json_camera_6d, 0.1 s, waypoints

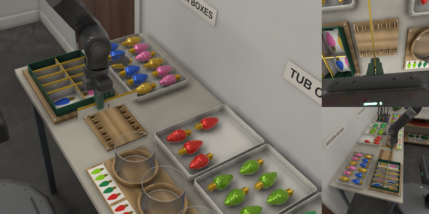R -193 -8 1298, -6 76 65, 53 57 -63, 2. Base. Camera 1722, 4 -75 -66
{"arm": {"position": [-0.193, -0.008, 1.298], "rotation": [0.848, -0.306, 0.433, 0.528, 0.572, -0.629], "gripper": 0.002}, "base": [0.000, 0.000, 0.000]}

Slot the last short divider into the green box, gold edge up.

{"arm": {"position": [-0.248, -0.051, 1.343], "rotation": [0.848, -0.320, 0.422, 0.528, 0.575, -0.625], "gripper": 0.000}, "base": [0.000, 0.000, 0.001]}
